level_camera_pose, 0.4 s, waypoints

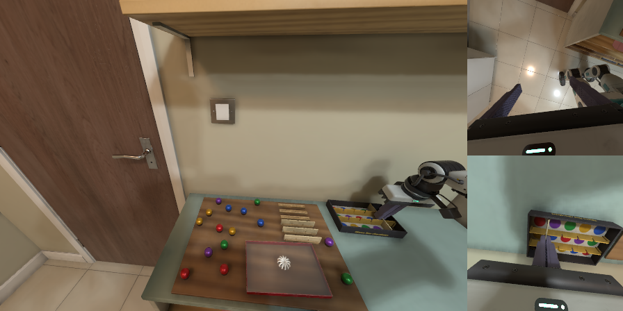R 559 496 400, 3 97 24, -99 0 12, 1. L -445 334 -47, 0 100 0, 93 0 36, 128. Base. Head -21 30. Camera 530, 0 50 87, 100 0 0
R640624350503597524401500512001 L389583238500600500593500536128 B500500500 E500500

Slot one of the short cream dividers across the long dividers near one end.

R640625350503597524401500512014
